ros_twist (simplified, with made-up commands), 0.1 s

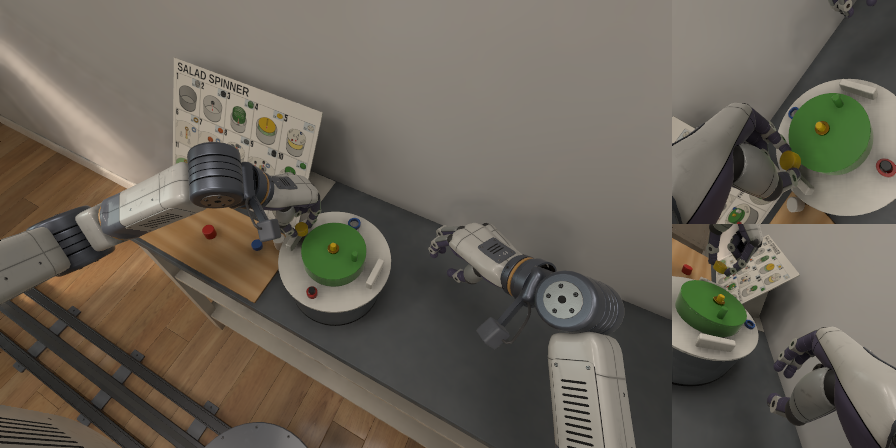R 580 -207 198, 17 30 -94, 47 81 34, 27, tips 15 26 124, 24 68 126, 6 68 125, -9 40 66, -21 39 60. L 523 51 198, -1 0 -100, -91 42 1, 10, tips 15 -28 124, 16 -60 125, 7 -45 63, -10 -43 56, -22 -41 51. Base. Camera 241 -194 753, 47 29 -83, 49 -87 -2

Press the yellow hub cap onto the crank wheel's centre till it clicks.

right_twist: {linear: {x: 0.000, y: 0.000, z: 0.000}, angular: {x: 0.00, y: 0.00, z: 0.00}}
right_gripper: {position: 0.026}
right_thumb: {thumb_x: 0.000, thumb_y: 0.000, thumb_z: 0.000}
right_index: {index_x: 0.000, index_y: 0.000, index_z: 0.000}
right_middle: {middle_x: 0.000, middle_y: 0.000, middle_z: 0.000}
right_ring: {ring_x: 0.000, ring_y: 0.000, ring_z: 0.000}
right_little: {little_x: 0.000, little_y: 0.000, little_z: 0.000}
left_twist: {linear: {x: 0.039, y: -0.179, z: 0.065}, angular: {x: 0.00, y: 0.00, z: 0.00}}
left_gripper: {position: 0.000}
left_thumb: {thumb_x: 0.000, thumb_y: 0.000, thumb_z: 0.000}
left_index: {index_x: 0.000, index_y: 0.000, index_z: 0.000}
left_middle: {middle_x: 0.000, middle_y: 0.000, middle_z: 0.000}
left_ring: {ring_x: 0.000, ring_y: 0.000, ring_z: 0.000}
left_little: {little_x: 0.000, little_y: 0.000, little_z: 0.000}
cmd_vel: {linear: {x: 0.000, y: 0.000}, angular: {z: 0.00}}
